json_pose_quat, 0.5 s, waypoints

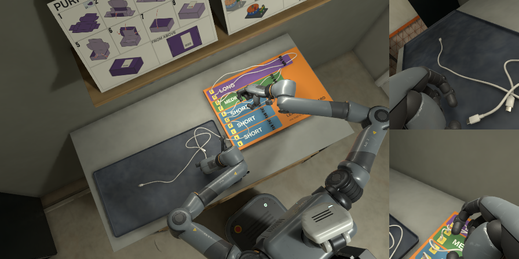R 589 -235 176, -2 50 -86, 100 3 -1, 13, tips 17 26 108, 26 67 109, 6 44 75, -13 40 67. L 502 63 40, 10 -6 -99, -29 -96 3, 9, tips 17 -28 107, 25 -64 109, 6 -44 75, -13 -40 66. Base. Camera 286 218 1508, 25 -14 -96, -63 -77 -5
{"right": {"position": [0.589, -0.235, 0.176], "rotation": [0.190, -0.672, -0.693, -0.179], "gripper": 0.013, "thumb": [0.017, 0.026, 0.108], "index": [0.026, 0.067, 0.109], "middle": [0.006, 0.044, 0.075], "ring": [-0.013, 0.040, 0.067]}, "left": {"position": [0.502, 0.063, 0.040], "rotation": [0.021, 0.988, -0.143, 0.056], "gripper": 0.009, "thumb": [0.017, -0.028, 0.107], "index": [0.025, -0.064, 0.109], "middle": [0.006, -0.044, 0.075], "ring": [-0.013, -0.040, 0.066]}, "base": [0.000, 0.000, 0.000]}

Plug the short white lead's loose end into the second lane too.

{"right": {"position": [0.589, -0.234, 0.176], "thumb": [0.017, 0.027, 0.108], "ring": [-0.013, 0.040, 0.066]}, "left": {"position": [0.516, 0.057, 0.001], "rotation": [0.033, 0.984, -0.154, 0.077], "index": [0.026, -0.064, 0.109]}}
